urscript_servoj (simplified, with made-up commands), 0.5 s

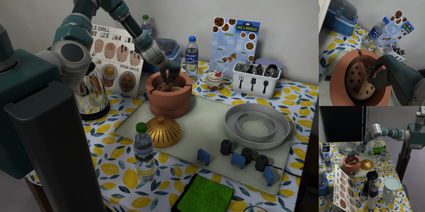R joints -52 133 -64 108 -24 -26 -122, 124 -673 155, -2 -2 -100, -5 -100 2, 7, tips 15 35 124, 23 55 124, 7 61 125, -10 43 56, -22 42 50. Torso joints 808. Base. Camera -560 183 845, 53 -60 -60, -77 -63 -4
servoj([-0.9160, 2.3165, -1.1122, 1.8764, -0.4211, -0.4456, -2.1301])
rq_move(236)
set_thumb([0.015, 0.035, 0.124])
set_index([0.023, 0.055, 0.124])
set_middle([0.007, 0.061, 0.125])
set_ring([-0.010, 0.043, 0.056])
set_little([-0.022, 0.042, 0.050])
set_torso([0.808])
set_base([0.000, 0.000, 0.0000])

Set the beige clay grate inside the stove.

servoj([-0.9223, 2.2445, -1.0468, 1.8396, -0.2811, -0.4549, -2.2952])
rq_move(229)
set_thumb([0.015, 0.034, 0.124])
set_index([0.023, 0.056, 0.124])
set_middle([0.007, 0.062, 0.125])
set_ring([-0.010, 0.042, 0.056])
set_little([-0.021, 0.041, 0.051])
set_base([0.000, 0.000, -0.0002])
